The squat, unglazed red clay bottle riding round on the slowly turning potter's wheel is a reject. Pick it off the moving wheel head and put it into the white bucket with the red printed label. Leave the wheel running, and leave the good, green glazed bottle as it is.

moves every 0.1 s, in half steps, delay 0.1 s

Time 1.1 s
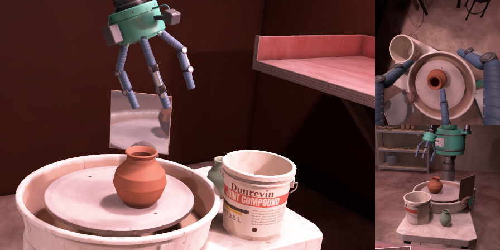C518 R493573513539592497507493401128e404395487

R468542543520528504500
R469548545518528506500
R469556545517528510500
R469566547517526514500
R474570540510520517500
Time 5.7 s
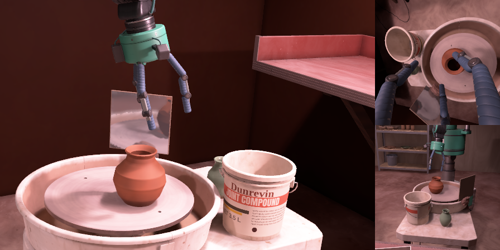C518 R490590537526596505469513406109e415407503

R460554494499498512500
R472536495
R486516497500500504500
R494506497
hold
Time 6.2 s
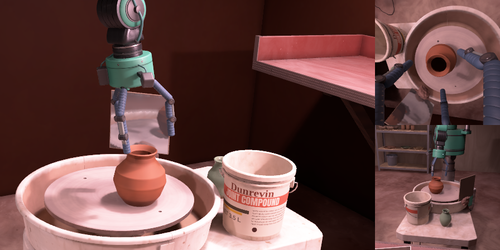C518 R480603536517598504469509405128e421414506

hold
hold
hold
R502506500
R504516502500498500500
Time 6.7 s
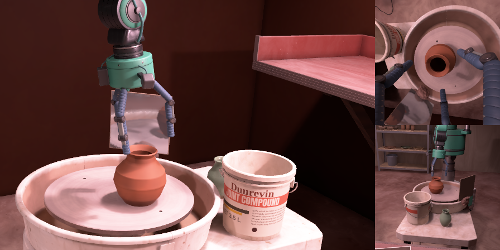C518 R480603536517599504469509405128e421415507

R504524502
R504524500500500498460
R504520500500500498460
R502514500500500500460
hold
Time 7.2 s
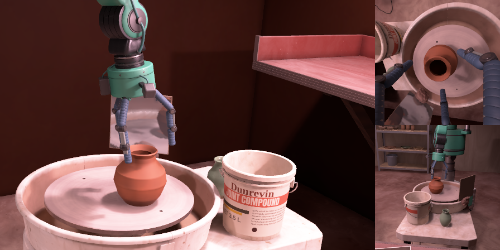C518 R481609536517598504469509405127e423419508

R500502500500500500460
R498498500500500500475
hold
hold
R500484500
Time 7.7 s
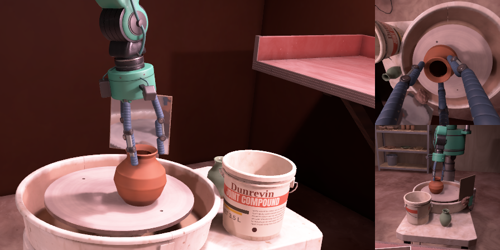C518 R481609536517598503469509405072e423420508

R500464500500500500500
R504430502500500496500
R506402503501500494500
R518390504503500490500
R531400507504502484500
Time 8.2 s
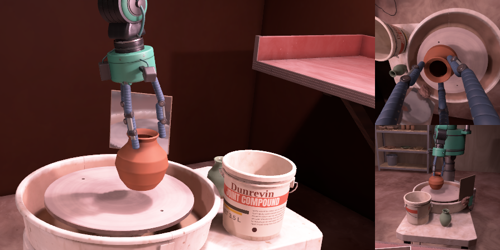C518 R482596537520598504470510405072e418410505

R559426516504502482500
R584452523504502482500
R602480526504504482500
R604490527504504484500
R604494527501504488500
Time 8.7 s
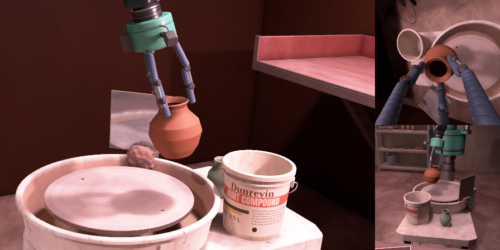C518 R500580541534594506470517406072e412405501

R606496527501504492500e539546510
R604496529502502498500e541548508
R604498527500502504500e552554507
R606502525499502510500
R602504524499502514500
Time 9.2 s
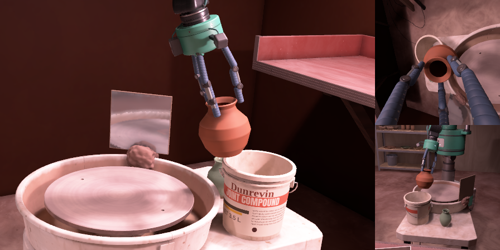C518 R528581548536593505467518407072e425418504

R592506523498502518500
R578506522498502518500
R557500516501502512500
R535498508501500506500
R516496504500500502500
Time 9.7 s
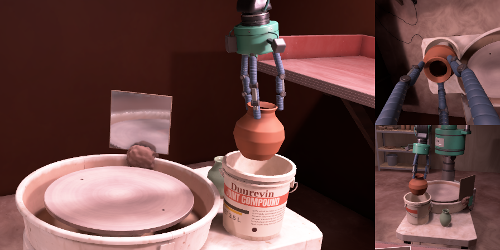C518 R551583554518598502463509408072e441440507

hold
hold
hold
hold
hold
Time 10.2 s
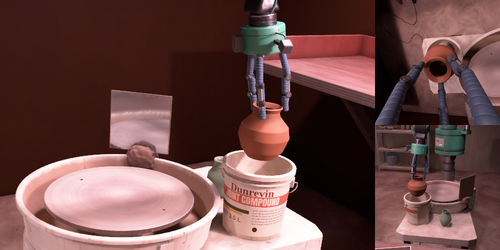C518 R553583555517599502463508408072e442443507

R500508500
R502526500
R500552500
R500572500
R498584500
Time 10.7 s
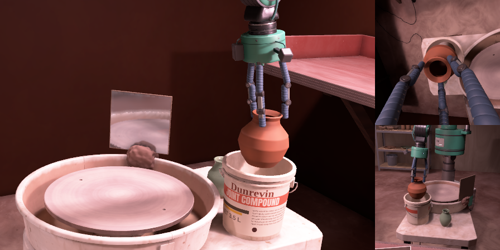C518 R553590555517599502463508408072e444448507

R498586500
R498586500
R500586500
R498584500
R500574500
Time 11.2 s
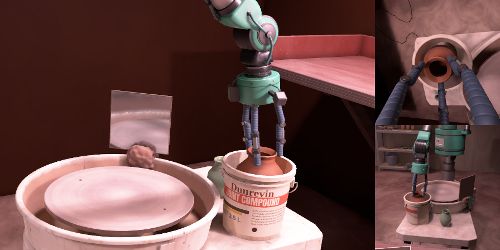C518 R553615555517599502463508408072e447467509

R500558500
R498540500
R498524500
R500518500500500500514
R500508500
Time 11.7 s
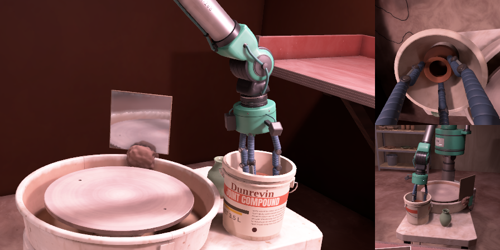C518 R553630555517599502463508408072e448481510

hold
hold
hold
hold
hold
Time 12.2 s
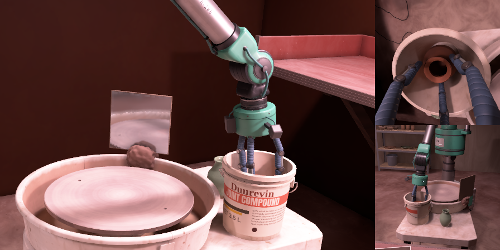C518 R553631555517599502463508408086e448482510

hold
R498484500
R498462500
R496430500500500498500
R492412497500500498540
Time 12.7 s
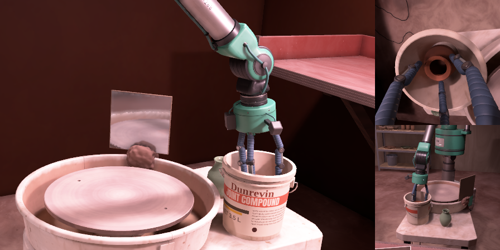C518 R553626555517598502463509408086e447474510

R484402498501500490540
R476406498502500482540
R470412495502500476540
R471418493503502474538
R472440495502502478500
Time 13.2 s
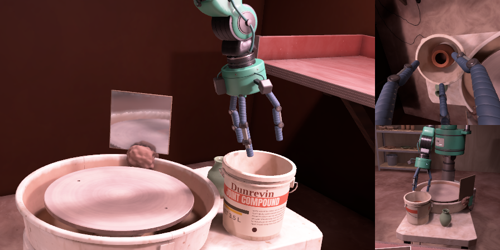C518 R548603554531595504464515408111e440447509

R480460500501500486500
R490482501501500494500
R498492500500500498500
hold
hold
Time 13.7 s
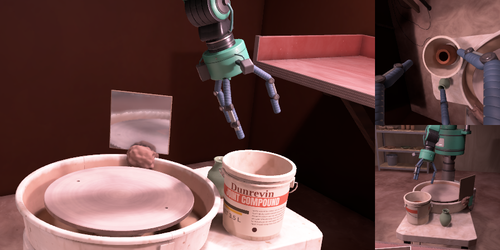C518 R544593554542590506466522408128e433435508

hold
hold
hold
hold
hold
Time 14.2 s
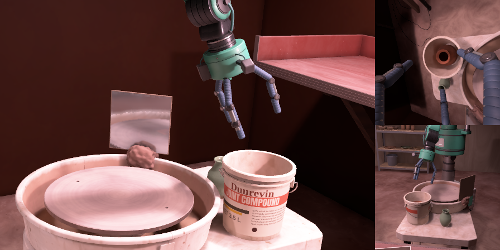C518 R544593554542591506466521408128e433435508

hold
hold
hold
hold
hold
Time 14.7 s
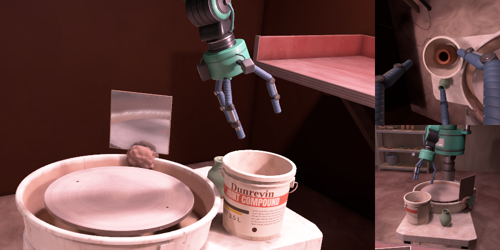C518 R544593554542591506466521408128e433435508

hold
hold
hold
hold
hold
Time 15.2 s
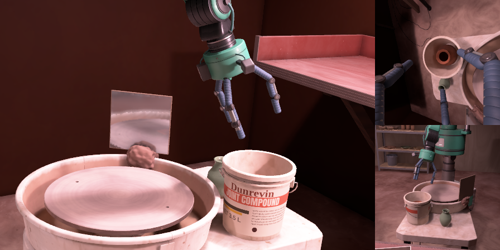C518 R544593554542591506466521408128e433435508

done
